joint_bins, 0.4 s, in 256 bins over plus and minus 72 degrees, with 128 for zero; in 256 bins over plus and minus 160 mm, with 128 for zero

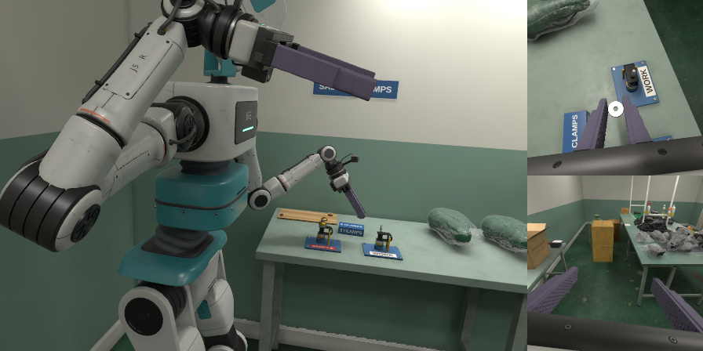R joints 3 75 61 141 79 -88 -135, 398 -379 1303, 96 -1 -29, -4 -99 -11, 128. L joints 7 18 33 109 30 -92 155, 479 469 861, 58 -2 -81, -3 -100 0, 26. Torso joints 384. Base. Camera 376 -888 1285, -20 95 -22, 98 21 5

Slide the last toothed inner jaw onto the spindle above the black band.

128 128 128 128 128 128 128 255 145 130 113 112 128 129 122 1 128 128 128 128
